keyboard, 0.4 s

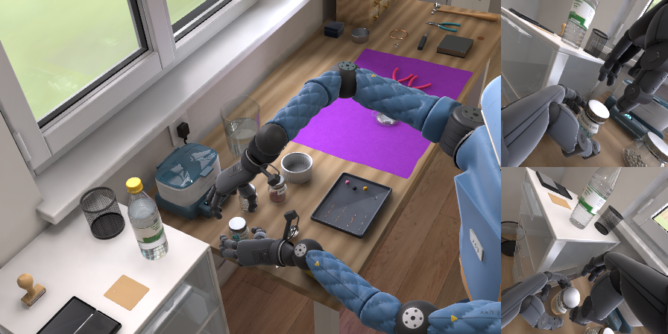R -133 976 941, 0 100 0, -100 0 -6, 63, tips 16 7 123, 27 86 124, 6 87 125, -13 40 66. L -130 1068 934, -33 44 83, 93 0 37, 65, tips 17 -6 124, 27 -88 125, 6 -87 125, -13 -40 67. Camera 1847, -6 66 74, 100 10 0

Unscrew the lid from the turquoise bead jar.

R> a1 r6 w1 e20 x2 index 0 -1 0 middle 0 -1 0 L> d17 r26 s37 x1
